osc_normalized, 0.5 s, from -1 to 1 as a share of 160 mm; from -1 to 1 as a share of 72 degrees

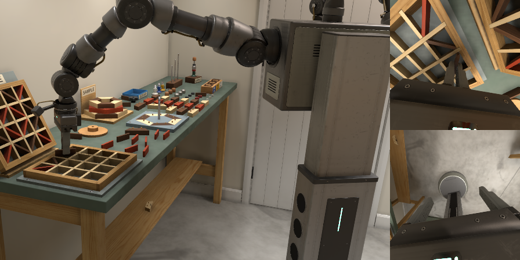R 367 -121 303, 0 0 -100, 0 -100 0, 110. L 52 831 48, -2 3 -100, 95 31 -1, 6. Base. Camera -1171 665 505, 93 -18 -30, -18 -98 5

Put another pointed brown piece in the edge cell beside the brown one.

[0.000, 0.000, 0.000, 0.000, 0.000, 0.000, -1.00, -0.003, 0.005, -0.081, -0.025, -0.009, -0.002, 1.00, 0.000, 0.000, 0.000]
